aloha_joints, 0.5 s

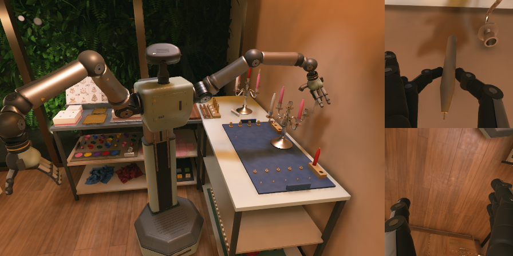R joints 149 17 122 83 40 61 68, 439 -630 361, 0 0 -100, 0 100 0, 126, tips 0 -75 145, 23 74 147, 0 74 147, -23 74 147. L joints 147 37 109 55 35 47 121, 393 884 400, 19 39 -90, -92 39 -3, 14, tips 0 17 144, 23 -87 141, 0 -15 145, -23 -78 145. Torso joints 777. Base. Camera 1221 -414 914, -78 40 -48, 45 89 1
[2.566, 0.651, 1.901, 0.966, 0.605, 0.820, 2.108, 0.11, 0.000, 0.017, 0.144, 0.023, -0.087, 0.141, 0.000, -0.015, 0.145, -0.023, -0.078, 0.145, 2.598, 0.297, 2.121, 1.445, 0.691, 1.060, 1.179, 1.00, 0.000, -0.075, 0.145, 0.023, 0.074, 0.147, 0.000, 0.074, 0.147, -0.023, 0.074, 0.147, 0.777, 0.000, 0.000, 0.000]

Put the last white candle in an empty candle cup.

[2.730, 0.826, 1.783, 0.794, 0.651, 0.919, 1.960, 0.00, 0.000, -0.004, 0.134, 0.023, -0.088, 0.141, 0.000, 0.015, 0.129, -0.023, -0.078, 0.145, 2.595, 0.299, 2.125, 1.440, 0.690, 1.061, 1.181, 1.00, 0.000, -0.075, 0.145, 0.023, 0.074, 0.147, 0.000, 0.074, 0.147, -0.023, 0.074, 0.147, 0.777, 0.000, 0.000, 0.000]
